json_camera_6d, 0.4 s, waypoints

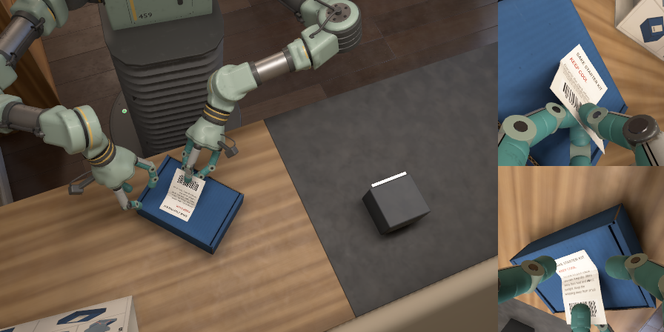R -247 57 1072, 28 53 80, -4 -83 56, 47, tips 0 -32 147, 28 16 146, -27 16 147. L -141 25 1143, -39 87 30, -25 22 -94, 0, tips 0 6 147, 5 -5 146, -6 -4 147. Base. Camera 2024, 6 -39 -92
{"right": {"position": [-0.247, 0.057, 1.072], "rotation": [-0.959, 0.189, 0.210, -0.042, -0.830, 0.557], "gripper": 0.047, "thumb": [0.000, -0.032, 0.147], "index": [0.028, 0.016, 0.146], "middle": [-0.027, 0.016, 0.147]}, "left": {"position": [-0.141, 0.025, 1.143], "rotation": [0.886, 0.447, -0.126, -0.245, 0.218, -0.945], "gripper": 0.000, "thumb": [0.000, 0.006, 0.147], "index": [0.005, -0.005, 0.146], "middle": [-0.006, -0.004, 0.147]}, "base": [0.000, 0.000, 0.000]}

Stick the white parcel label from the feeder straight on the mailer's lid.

{"right": {"position": [-0.247, 0.057, 1.072], "rotation": [-0.959, 0.189, 0.210, -0.042, -0.830, 0.557], "gripper": 0.048, "thumb": [0.000, -0.032, 0.147], "index": [0.028, 0.016, 0.146], "middle": [-0.027, 0.016, 0.146]}, "left": {"position": [-0.142, 0.036, 1.159], "rotation": [0.857, 0.494, -0.148, -0.278, 0.202, -0.939], "gripper": 0.006, "thumb": [0.000, -0.009, 0.138], "index": [-0.009, 0.005, 0.135], "middle": [0.008, 0.011, 0.135]}, "base": [0.000, 0.000, 0.000]}
